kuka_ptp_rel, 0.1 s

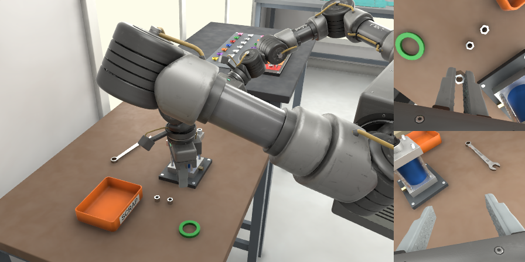R joints 98 35 -118 96 -7 15 -94, 616 -61 101, 22 83 -50, 97 -26 0, 70. L joints 121 31 -125 119 -63 14 45, 468 241 79, 0 0 -100, 79 -61 0, 12. Torso joints 638. Base. Camera -3 776 658, 53 -67 -53, -78 -62 0

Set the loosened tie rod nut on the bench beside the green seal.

R: PTP_REL {A1 0.03, A2 -0.02, A3 0.00, A4 0.07, A5 -0.03, A6 -0.07, A7 0.02}
L: PTP_REL {A1 -2.12, A2 0.14, A3 -0.23, A4 -0.16, A5 0.42, A6 -2.14, A7 -8.35}
L: GRIP(0.0)
